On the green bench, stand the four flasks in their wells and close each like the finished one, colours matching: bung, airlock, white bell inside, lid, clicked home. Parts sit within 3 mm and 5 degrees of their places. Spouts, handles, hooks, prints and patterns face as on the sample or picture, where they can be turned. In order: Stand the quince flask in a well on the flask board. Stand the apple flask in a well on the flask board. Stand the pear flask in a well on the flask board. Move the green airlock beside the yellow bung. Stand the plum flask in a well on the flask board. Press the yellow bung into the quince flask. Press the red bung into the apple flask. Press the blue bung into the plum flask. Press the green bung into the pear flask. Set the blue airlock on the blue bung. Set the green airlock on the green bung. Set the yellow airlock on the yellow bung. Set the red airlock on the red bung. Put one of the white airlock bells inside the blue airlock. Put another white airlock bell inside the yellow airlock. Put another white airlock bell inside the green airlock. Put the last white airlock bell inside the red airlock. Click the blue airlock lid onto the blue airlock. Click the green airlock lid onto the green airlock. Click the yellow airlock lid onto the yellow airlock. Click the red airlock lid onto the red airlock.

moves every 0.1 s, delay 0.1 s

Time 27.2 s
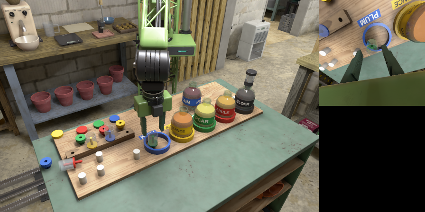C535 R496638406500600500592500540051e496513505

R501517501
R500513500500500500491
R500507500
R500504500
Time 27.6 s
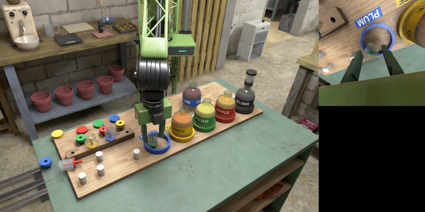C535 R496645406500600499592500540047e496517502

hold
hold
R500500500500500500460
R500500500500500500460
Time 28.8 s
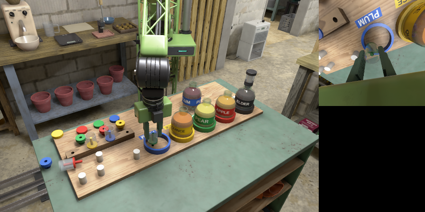C535 R496642406500600499592500540033e496516503

R480480512
R466488520
R457493525500500499500
R457495526
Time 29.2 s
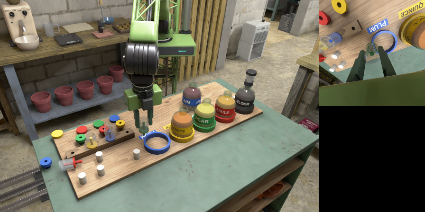C535 R485634412501600499592500540033e492509508

R465498521
R476502514501500500500
R489503507
hold
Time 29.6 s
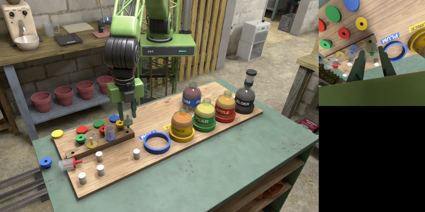C535 R472634420501600499592499540033e483503513

R500500500
hold
hold
hold
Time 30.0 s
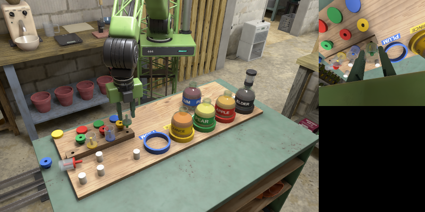C535 R472634420501600500592499540033e482503513

R499509500
R499517500
R499518500
R500512500
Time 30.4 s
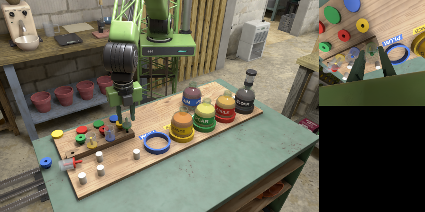C535 R472639420501600500592499540033e482505512

R500506500
hold
hold
hold
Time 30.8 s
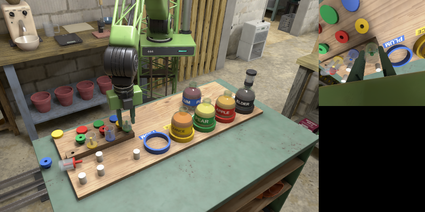C535 R472641420501600500592499540033e482507511

R500504500
R500509500
R500511500
R500509500
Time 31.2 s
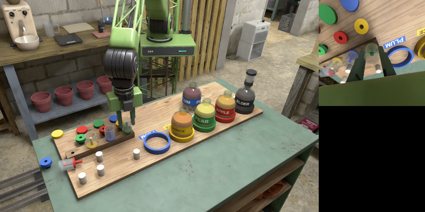C535 R472644420501600500592499540033e481508510

R500505500
hold
hold
R500501500500500499516
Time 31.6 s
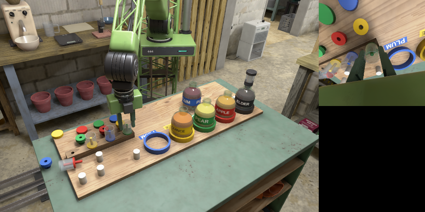C535 R472645420501600500592499540033e481509509

hold
R500500500500500500500
hold
hold
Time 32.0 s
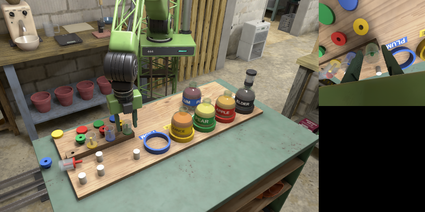C535 R472645420502600500592499540050e481509509

hold
R500490500
R501479500
R503465503
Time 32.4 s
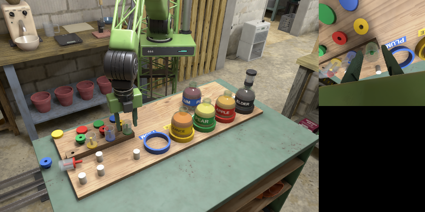C535 R472643420502600500592498540050e481508510

R508458507
R519460516
R529468523
R536479528
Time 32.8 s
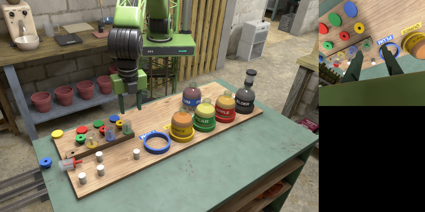C535 R477627425502600499592499540050e484498518

R539487531
R540494532501500501500
R541496533
R541497533
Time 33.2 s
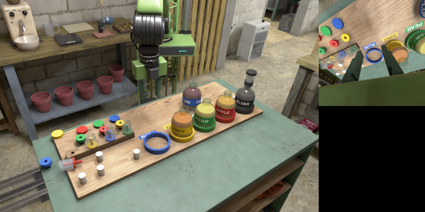C535 R494622438501600500592500540050e494487527

R540497533
R540497532
R541497533
R541497533
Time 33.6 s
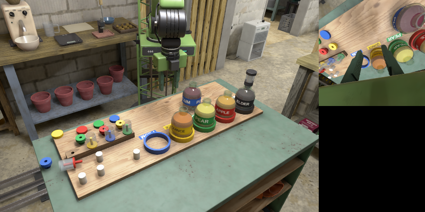C535 R511620452500600500592500540050e504480536

R541498533
R540498531
R537498530
R528501523
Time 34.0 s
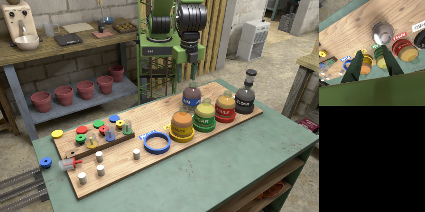C535 R528619466500600500592500540050e513474545

R519503515
R509503507
hold
R500500501
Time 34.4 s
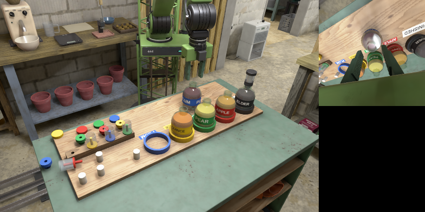C535 R535620472501600500592500540050e518472549

R500501500500500501500
hold
hold
R500508499
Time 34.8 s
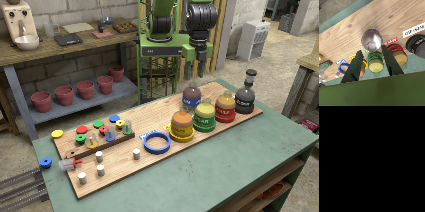C535 R535620472500600500592500540050e519472549

R501515499501499500500
R501519499
R501516500
R500513501
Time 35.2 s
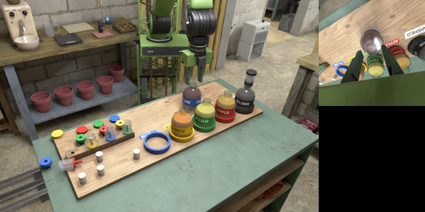C535 R535626472500600501591500541050e519475545

R500511500500500500489
R500507500
R500504500
hold
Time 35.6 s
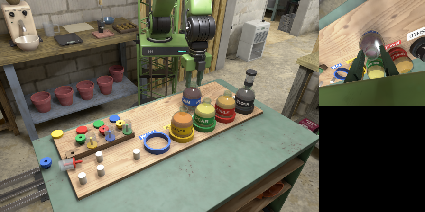C535 R535630472500600501591500541039e520477542

hold
R500500500500500500461
hold
hold
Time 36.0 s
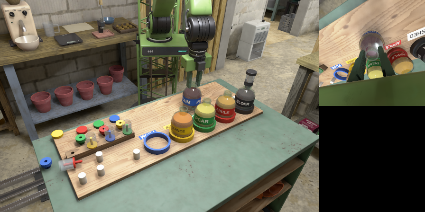C535 R535631472500600501591500541031e520477542

hold
hold
hold
R500493500
R500485499
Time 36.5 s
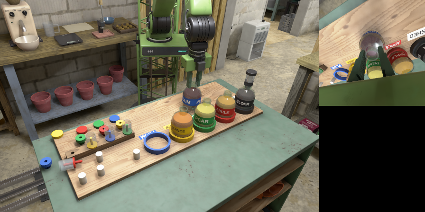C535 R535631472500600501591500541031e520477542

R498476498
R495472496499498499500
R485479489500496499500
R475488480500494500500
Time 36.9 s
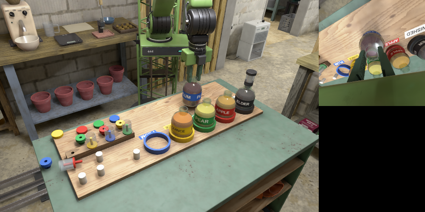C535 R534623471500600501591500542031e518473546

R466497472500492500500
R462499469500491500500
R459500468500491500500
R459502466499491500500
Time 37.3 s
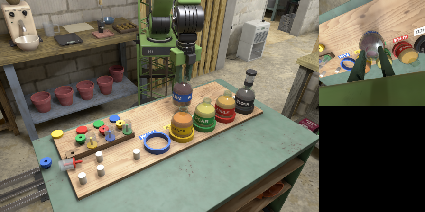C535 R521620460501600501586499551031e511476542

R459501466499491500500
R461501465500491501500
R465501461500490501500
R470500458499490500500
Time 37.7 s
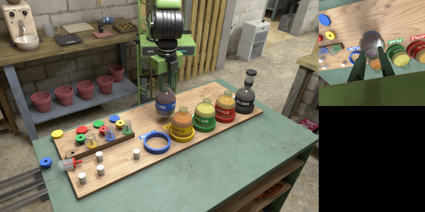C535 R504621445500600501578499563031e501482533

R480500454499491500500
R491502451500491500500
R504501451500491500500
R511501454499492500500
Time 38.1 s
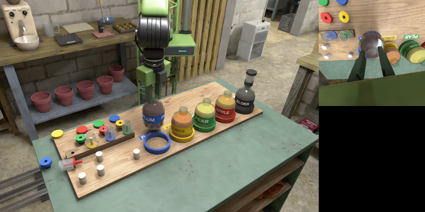C535 R495621426500600501568499573031e496493521

R512503465499495500500
R508507478499497500500
R503505490
hold
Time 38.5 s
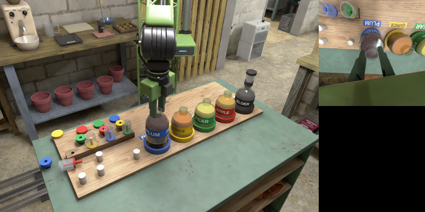C535 R499623411500600501562499579031e498504512

hold
hold
R500500501
R500502502
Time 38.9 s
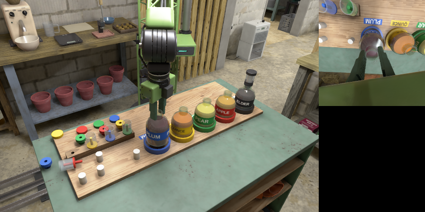C535 R499624410500600500562500579031e499505511

R500504501501500500500
R500505501
R500508500
R500509501
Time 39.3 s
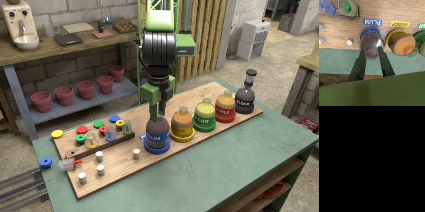C535 R499626410500600501562499579031e499506510

R500510500
R500510500
hold
R500501501
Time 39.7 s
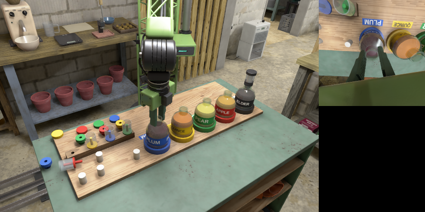C535 R499631410500600501562499579031e499508509

hold
hold
R500501500500500500515
hold
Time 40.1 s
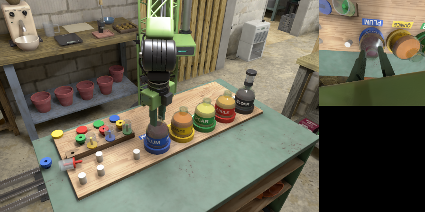C535 R499631411500600501562499579031e499508509

hold
hold
hold
hold
R500491500500500500505
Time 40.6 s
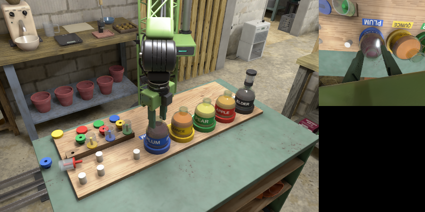C535 R499631411500600501562499579046e499508509

R499481500500501500500
R495479503500502500500
R488485507500503500500
R476496515500505500500
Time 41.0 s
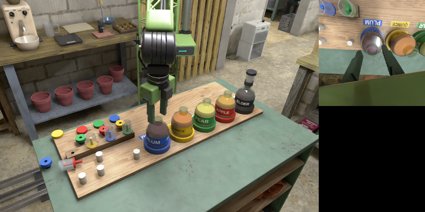C535 R499625411500600501563500578051e498505511

R466504522500507500500
R459510526500509500500
R458512527500510500500
R458514527500510500500
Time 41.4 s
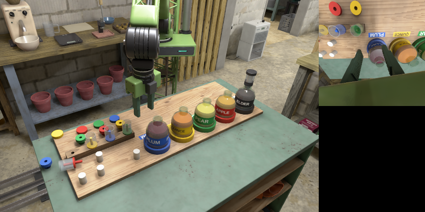C535 R485626419500600500570500571051e491500516

R459518526500510500500
R464527522500510501500
R472532518500509501500
R484530511500506500500
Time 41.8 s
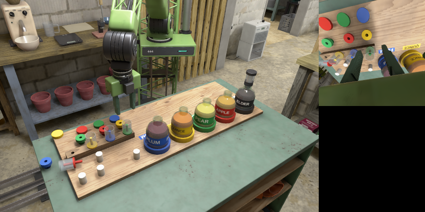C535 R468634430500600500580500560051e480498518

R492523505500503500500
R498512502
hold
R500500500
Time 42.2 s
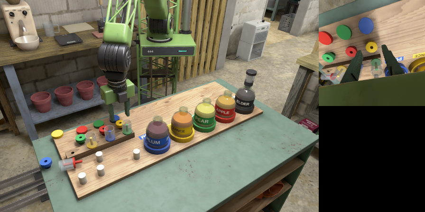C535 R463644433500600500583500555051e477501516

hold
hold
hold
R500509500
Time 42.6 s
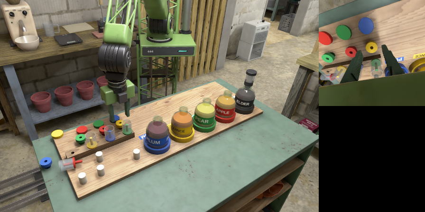C535 R463644433500600500583500555051e477501516

R499519499
R499521499
R500514499500500500491
R500508500
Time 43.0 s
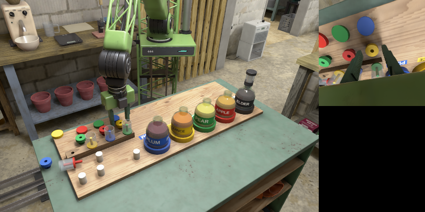C535 R463650432500600500583500555051e476505513

R500506500
hold
hold
R500500500500500500460
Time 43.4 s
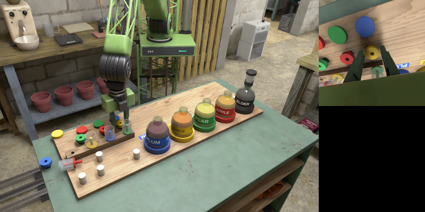C535 R463653433500600500583500555042e476506512

R500500500500500500460
R500500500500500500465
hold
hold
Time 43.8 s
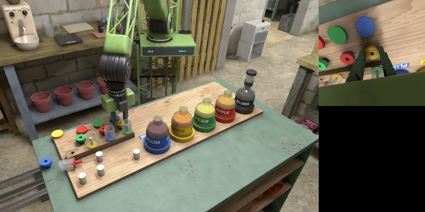C535 R463653433500600500583500555034e476506512

hold
R500493500
R501484500
R505472500
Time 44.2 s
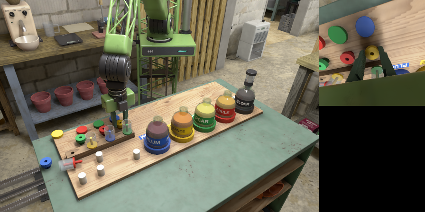C535 R463652432500600500583500555034e476506512

R511465498
R525464496
R539468495
R548473494
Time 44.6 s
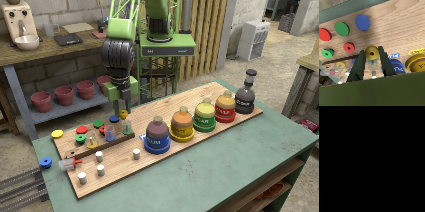C535 R469638432500600500583500555034e480499518

R550476494
R551478494
R552478493
R552478493
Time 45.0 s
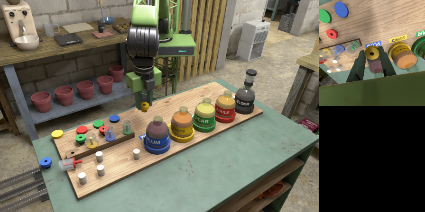C535 R490628429499600500583500555034e493494521

R551480493
R550483494
R546488495
R534499495
